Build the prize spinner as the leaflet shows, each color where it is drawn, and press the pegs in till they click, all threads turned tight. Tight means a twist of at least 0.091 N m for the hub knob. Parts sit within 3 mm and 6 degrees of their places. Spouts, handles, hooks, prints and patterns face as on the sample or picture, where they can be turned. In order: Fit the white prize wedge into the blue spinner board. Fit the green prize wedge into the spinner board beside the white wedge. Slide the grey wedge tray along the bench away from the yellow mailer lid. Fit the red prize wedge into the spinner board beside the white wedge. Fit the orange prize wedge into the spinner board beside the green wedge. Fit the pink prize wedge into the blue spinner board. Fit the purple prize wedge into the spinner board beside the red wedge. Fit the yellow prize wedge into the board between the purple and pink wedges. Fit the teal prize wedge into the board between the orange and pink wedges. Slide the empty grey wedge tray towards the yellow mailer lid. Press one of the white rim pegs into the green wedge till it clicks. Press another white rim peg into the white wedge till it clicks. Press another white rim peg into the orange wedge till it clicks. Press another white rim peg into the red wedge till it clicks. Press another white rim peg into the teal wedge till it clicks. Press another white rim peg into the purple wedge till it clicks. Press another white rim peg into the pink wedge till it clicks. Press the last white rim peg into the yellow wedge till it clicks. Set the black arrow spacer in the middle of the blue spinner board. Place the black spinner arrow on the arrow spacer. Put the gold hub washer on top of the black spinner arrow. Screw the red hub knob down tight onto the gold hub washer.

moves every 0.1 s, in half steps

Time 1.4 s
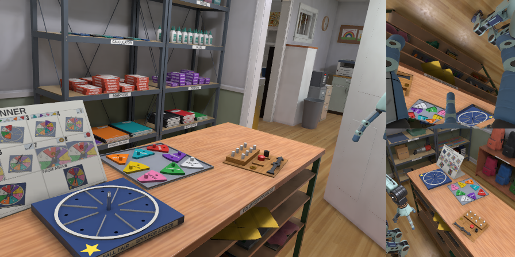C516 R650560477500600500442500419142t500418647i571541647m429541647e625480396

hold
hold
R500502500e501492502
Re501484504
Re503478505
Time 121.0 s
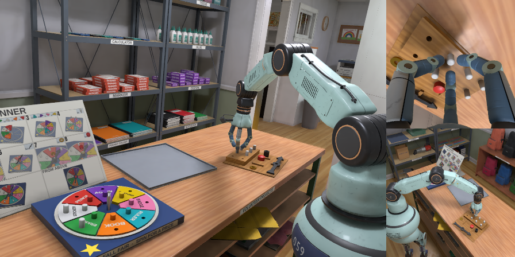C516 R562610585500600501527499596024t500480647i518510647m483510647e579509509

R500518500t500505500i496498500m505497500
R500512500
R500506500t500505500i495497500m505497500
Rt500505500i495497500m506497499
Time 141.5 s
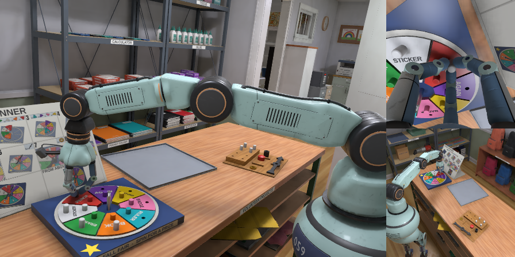C516 R428611456496600502519499598008t500489645i512506645m490507645e514534441

R502518501
R500510500
R500504500
R500502500
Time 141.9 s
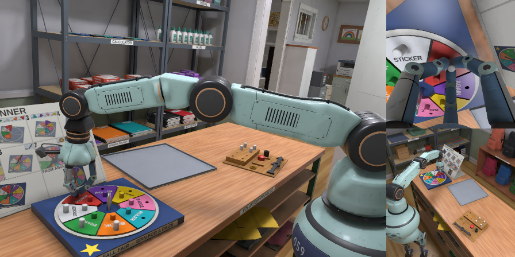C516 R428611457497600502519499598008t500489646i512506645m490507645e514534441

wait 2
Rt500507496i491495495m509495495
Rt500501500i499500500m501500500
Rt500498500i502501500m498501500
Rt500496500i503502500m497502500
Ri503502500m497502500
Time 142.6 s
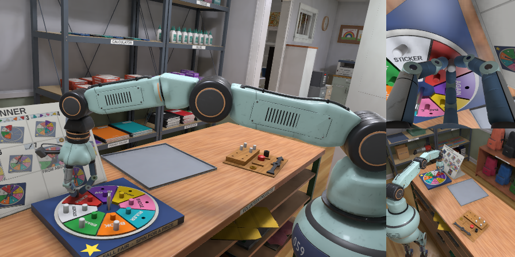C516 R428611456497600502519499598014t500486646i514507645m487508646e514534441

Rt500497500
Rt500497500i501501500m498501500
Rt500497500i500501500m498501500
R501500502i501501501m498500501
R501498502499500504500t500498501m498500501
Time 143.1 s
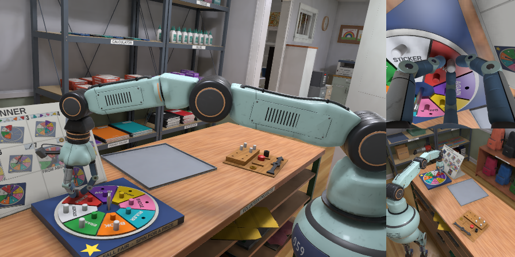C516 R428611457497600502519499598020t500482646i516509646m484509646e514534441

R501496502t500503501i497499501m503498501
Ri496498500
Rt500505500m505497500
Rt500506500i495497500m505497500
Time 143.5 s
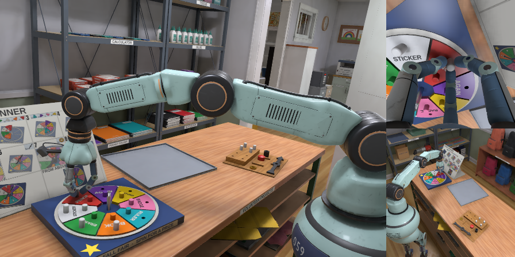C516 R428610457495600501519500598013t500485647i513508646m488507647e515531441

Rm505497500
Rt500500499i499500500m505497500
Rt500509495i490494493m511493493
Rt500518489i479488485m521488484
